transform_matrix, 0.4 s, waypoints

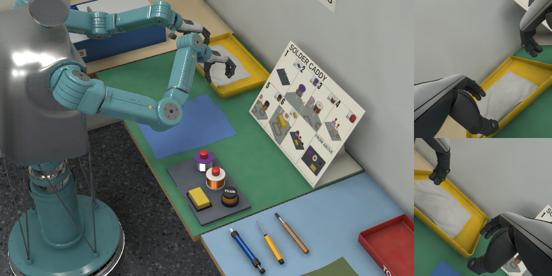R 645 -103 96, 8 0 -100, 100 -3 8, 58, tips 15 11 124, 21 83 125, 4 83 125. L 651 80 111, 15 0 -99, -99 2 -15, 58, tips 15 -11 124, 21 -84 125, 4 -85 125. Base. Camera -249 -1717 1475, 34 66 -67, 88 -47 0
right matrix: 0.025 0.997 0.076 0.645 1.000 -0.026 0.004 -0.103 0.006 0.076 -0.997 0.096; gripper: 0.058; thumb: 0.015 0.011 0.124; index: 0.021 0.083 0.125; middle: 0.004 0.083 0.125
left matrix: -0.025 -0.989 0.148 0.651 -1.000 0.025 -0.003 0.080 0.000 -0.148 -0.989 0.111; gripper: 0.058; thumb: 0.015 -0.011 0.124; index: 0.021 -0.084 0.125; middle: 0.004 -0.085 0.125
base: 0.000 0.000 0.000

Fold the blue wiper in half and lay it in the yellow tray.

right matrix: 0.047 0.990 0.133 0.539 0.999 -0.046 -0.010 -0.212 -0.004 0.134 -0.991 0.083; thumb: 0.015 0.010 0.124; index: 0.021 0.084 0.125; middle: 0.004 0.084 0.125
left matrix: -0.042 -0.986 0.160 0.546 -0.999 0.042 -0.009 -0.026 0.002 -0.160 -0.987 0.089; gripper: 0.059; thumb: 0.015 -0.010 0.124; index: 0.021 -0.083 0.125; middle: 0.004 -0.084 0.125
